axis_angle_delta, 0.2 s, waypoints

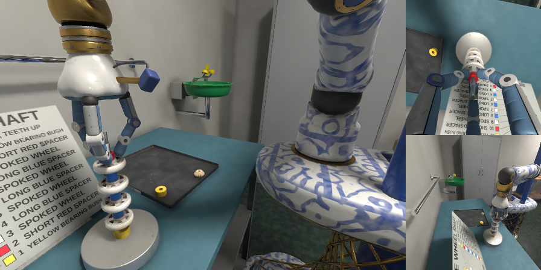R 413 416 206, 0 -1 -100, 35 94 -1, 17, tips 0 -16 146, 13 8 147, -15 9 147. Base. Camera 147 603 338, 42 -85 -34, -90 -44 1

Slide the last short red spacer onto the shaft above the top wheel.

rotation: 0.34 0.94 -0.01 0.5; gripper: 2.3; thumb: 0.0 -0.3 -0.1; index: 0.3 0.2 0.0; middle: -0.3 0.2 -0.1
base: 0.1 0.0 0.0
